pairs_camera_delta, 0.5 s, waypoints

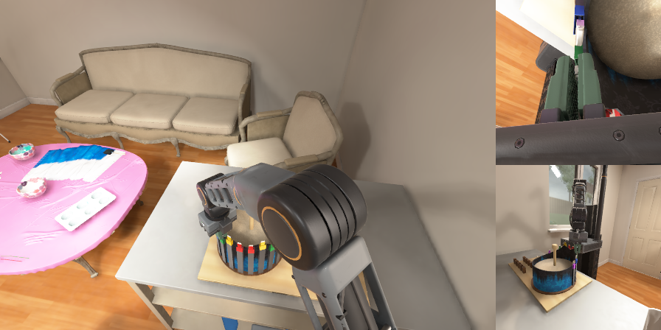R -85 204 696, -1 75 66, 77 -42 49, 5. Base. Camera 1574, 0 -75 -66

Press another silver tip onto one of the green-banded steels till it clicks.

position x=+0 y=+3 z=+2 rotation rx=+0.0 ry=-0.4 rz=-0.2 grip=+15 | base forward=+0 left=+0 turn_left=+0.0
